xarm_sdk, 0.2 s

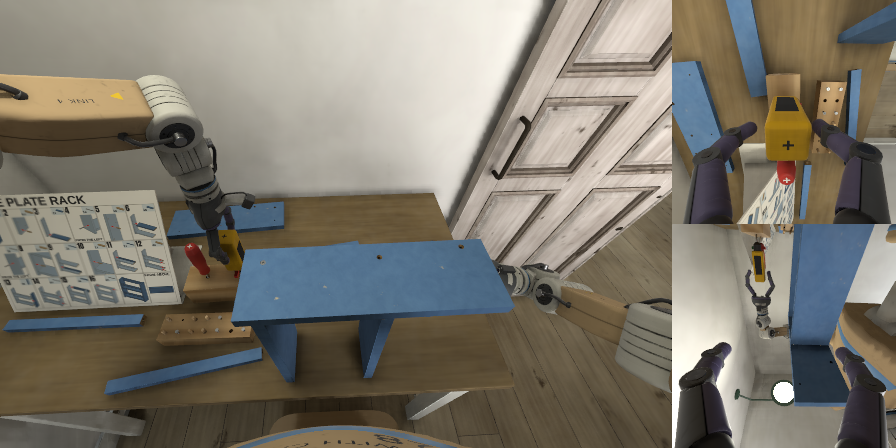R 374 -234 203, -3 96 28, -100 -3 0, 123, tips 0 -70 146, 0 69 146. L 470 221 197, -1 0 -100, -100 -5 1, 64, tips 0 41 146, 0 -40 147. Base. Camera 96 -4 674, 66 -2 -75, -4 -100 0
right.set_servo_cartesian([374.1, -234.4, 202.8, 0.6, 73.8, 92.5])
right.set_gripper_position(831)
right.move_thumb(0.0, -70.5, 145.7)
right.move_index(0.0, 69.5, 146.2)
left.set_servo_cartesian([469.9, 221.3, 197.1, 179.6, 0.1, -86.9])
left.set_gripper_position(431)
left.move_thumb(0.0, 40.8, 146.1)
left.move_index(0.0, -39.8, 146.6)
base.move(0.0, 0.0, 0.0)

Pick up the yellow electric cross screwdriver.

right.set_servo_cartesian([374.1, -234.3, 202.9, 0.4, 73.8, 92.3])
right.set_gripper_position(832)
right.move_thumb(0.0, -71.2, 145.6)
right.move_index(0.0, 69.5, 146.1)
left.set_servo_cartesian([469.8, 221.6, 161.5, 179.9, 0.0, -86.9])
left.move_thumb(0.0, 40.7, 146.1)
left.move_index(0.0, -39.7, 146.7)
base.move(0.1, 0.0, 0.0)
